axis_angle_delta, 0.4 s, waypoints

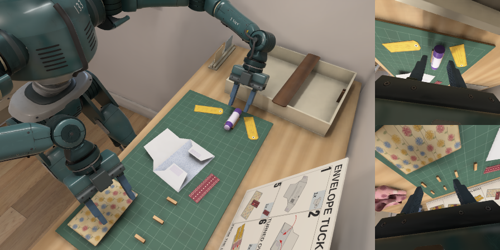R 448 -230 93, 47 -7 -88, 21 98 3, 68. L 532 259 59, -1 -47 -88, 100 -3 0, 45. Base. Camera 727 -378 665, -36 57 -74, 85 53 0

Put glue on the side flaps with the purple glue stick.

right position: -0.2 -0.5 0.0; rotation: -0.62 -0.31 0.72 3.3
left position: 0.0 0.0 0.0; rotation: 0.99 -0.11 -0.02 0.1
